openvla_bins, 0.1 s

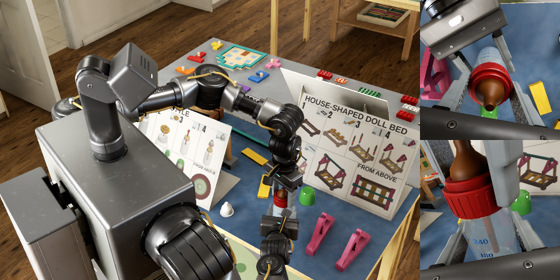R 229 219 1529, 23 -45 86, 97 9 -21, 59. L 223 175 1483, 6 78 62, -61 -46 65, 57. Base. Camera 1197, -6 -79 -61

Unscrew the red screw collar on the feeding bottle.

128 128 128 128 128 128 104 128 128 128 128 128 128 165 128 128 128
